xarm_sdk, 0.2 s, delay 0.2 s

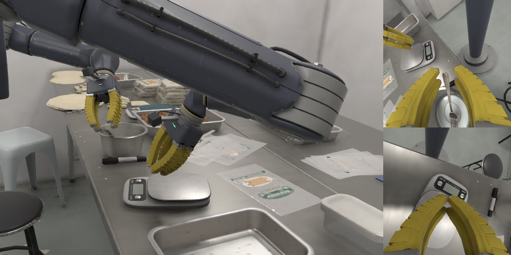R 420 -130 841, -29 37 -88, 32 91 27, 0. L 451 130 882, -44 -60 -66, -61 74 -27, 31. Camera -180 -767 1243, 71 63 -31, 67 -74 5
right.set_servo_cartesian([419.9, -130.4, 841.2, 162.7, -22.8, 167.2])
right.set_gripper_position(0)
left.set_servo_cartesian([451.4, 130.3, 882.3, -157.5, -44.0, -156.8])
left.set_gripper_position(238)

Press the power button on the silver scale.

right.set_servo_cartesian([374.1, -112.6, 819.8, 162.7, -22.8, 167.2])
left.set_servo_cartesian([481.7, 161.6, 924.8, -159.2, -40.9, -152.4])
left.set_gripper_position(231)
